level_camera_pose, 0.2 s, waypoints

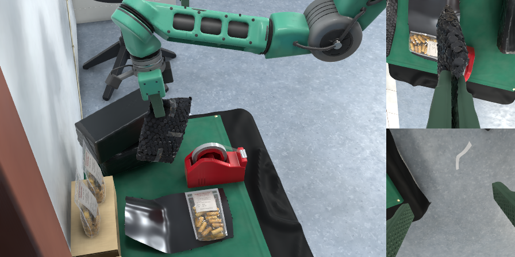R -32 739 1271, 0 100 0, -8 0 100, 104. L -78 716 754, 13 99 -9, -13 10 99, 3. Base. Camera 1005, 0 71 71, 100 1 0
R492685568500600500492500600104 L481679439513599491487510599003 B500500500

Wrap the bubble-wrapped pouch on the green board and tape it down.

L482679444512598485504515599002
